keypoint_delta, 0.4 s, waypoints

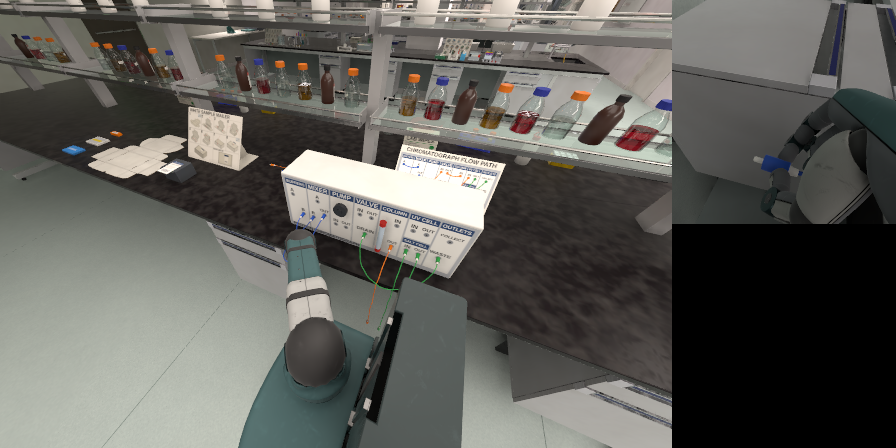R -106 1016 526, 38 61 69, -84 -8 54, 0, tips 17 35 106, 19 56 108, 7 44 63. Base. Head -66 46. Camera 1559, 0 72 70, 100 0 0

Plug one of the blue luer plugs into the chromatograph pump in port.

R486357511449560451463555452t502517490i503484489m500500500 E501500
